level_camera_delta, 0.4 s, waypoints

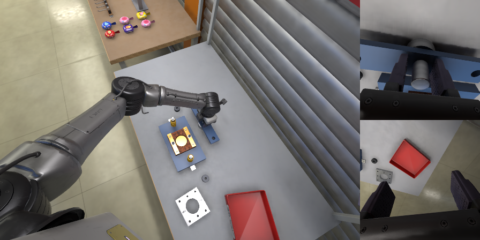R 437 373 -43, 0 100 0, 84 0 -54, 94. L 126 745 330, 0 100 0, 41 0 -91, 40. Base. Head 33 66. Camera 799, 0 91 41, 100 0 0

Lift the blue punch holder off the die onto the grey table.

R500500500 L499477499500500500501 B500500500 E500500
